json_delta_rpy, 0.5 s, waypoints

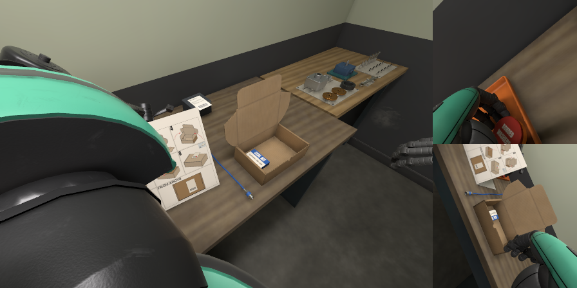R 588 -99 247, 29 16 -94, -29 95 8, 88, tips 15 -4 124, 21 98 126, 4 98 125, -12 99 122, -28 99 105. L 271 718 24, -1 1 -100, -14 -99 -1, 49, tips 15 -13 125, 21 -76 126, 4 -78 125, -12 -73 122, -27 -73 109. Base. Head 46 46. Camera 60 58 613, 48 50 -72, 72 -70 -1

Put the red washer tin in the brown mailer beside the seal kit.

{"right": {"position": {"x": -0.3, "y": -0.1, "z": 0.2}, "rotation": {"roll": 0.1, "pitch": 0.3, "yaw": -0.3}, "grip": 0.92, "thumb": {"thumb_x": 0.5, "thumb_y": -0.4, "thumb_z": 0.1}, "middle": {"middle_x": 0.0, "middle_y": 0.6, "middle_z": 0.2}, "ring": {"ring_x": 0.0, "ring_y": -0.1, "ring_z": 0.0}, "little": {"little_x": 0.0, "little_y": -0.5, "little_z": 1.0}}, "left": {"position": {"x": 1.0, "y": -0.9, "z": 38.0}, "grip": 0.32, "thumb": {"thumb_x": 1.2, "thumb_y": -23.6, "thumb_z": -4.3}, "index": {"index_x": -0.4, "index_y": 12.8, "index_z": -3.2}, "middle": {"middle_x": 0.6, "middle_y": 9.1, "middle_z": -1.9}, "ring": {"ring_x": 0.0, "ring_y": 4.3, "ring_z": 0.0}, "little": {"little_x": 0.0, "little_y": 1.8, "little_z": 0.0}}, "base": {"forward": -0.5, "left": -0.5, "turn_left": 0.0}}
